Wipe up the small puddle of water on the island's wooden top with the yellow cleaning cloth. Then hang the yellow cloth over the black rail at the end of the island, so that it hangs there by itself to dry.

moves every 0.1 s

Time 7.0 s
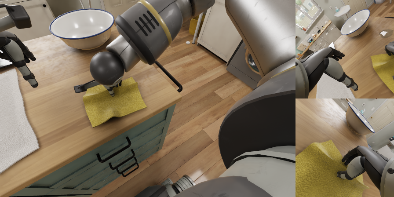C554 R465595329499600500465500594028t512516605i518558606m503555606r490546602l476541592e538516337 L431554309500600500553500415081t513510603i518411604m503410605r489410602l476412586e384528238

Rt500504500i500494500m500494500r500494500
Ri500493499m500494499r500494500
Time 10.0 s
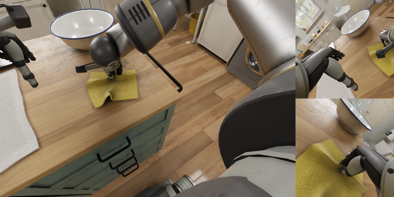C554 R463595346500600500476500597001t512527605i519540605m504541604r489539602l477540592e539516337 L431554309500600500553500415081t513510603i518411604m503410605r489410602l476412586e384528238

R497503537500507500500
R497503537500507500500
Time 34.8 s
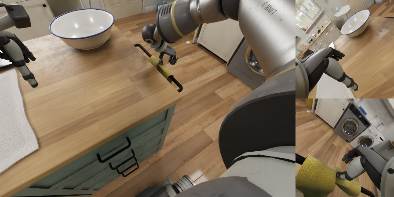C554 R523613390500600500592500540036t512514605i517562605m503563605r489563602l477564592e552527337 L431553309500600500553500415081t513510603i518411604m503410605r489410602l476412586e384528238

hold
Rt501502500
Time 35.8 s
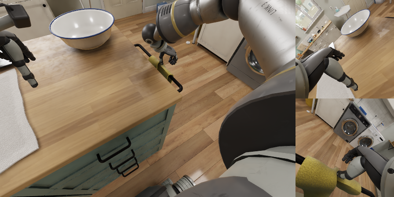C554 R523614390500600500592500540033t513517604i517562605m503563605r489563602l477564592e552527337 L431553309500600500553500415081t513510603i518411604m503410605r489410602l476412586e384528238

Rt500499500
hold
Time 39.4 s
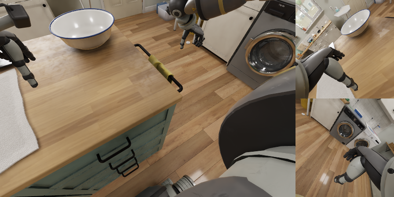C554 R546589389500600500592500540062t512502604i518576606m503576605r489577602l477576591e577514329 L431553309500600500553500415081t513510603i518411604m503410605r489410602l476412586e384528238

hold
hold
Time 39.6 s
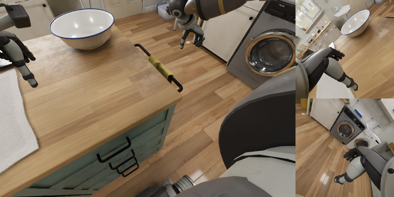C554 R546589389500600500592500540062t512502604i518576606m503576605r489577602l477576591e577514329 L431553309500600500553500415081t513510603i518411604m503410605r489410602l476412586e384528238

hold
hold
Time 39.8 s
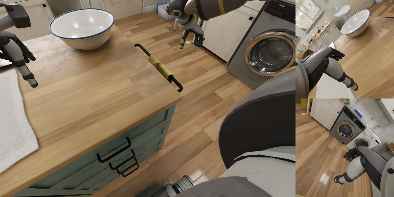C554 R546589389500600500592500540062t512502604i518576606m503576605r489577602l477576591e577514329 L431553309500600500553500415081t513510603i518411604m503410605r489410602l476412586e384528238

hold
hold
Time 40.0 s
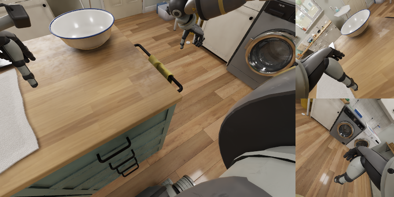C554 R546589389500600500592500540062t512502604i518576606m503576605r489577602l477576591e577514329 L431553309500600500553500415081t513510603i518411604m503410605r489410602l476412586e384528238

done
